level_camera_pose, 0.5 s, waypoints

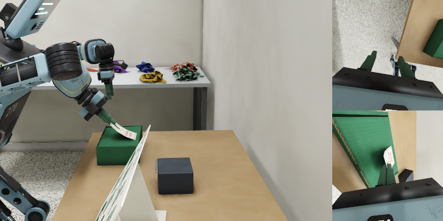R -215 447 1376, 71 71 0, 71 -71 1, 0. L -270 419 1715, 7 100 0, 0 0 -100, 60. Base. Camera 582, 0 28 96, 100 1 0
R446612594571571500571429501000 L432605679507600500500500400060 B500500500

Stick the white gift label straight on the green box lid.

R444619594570571500571430501018
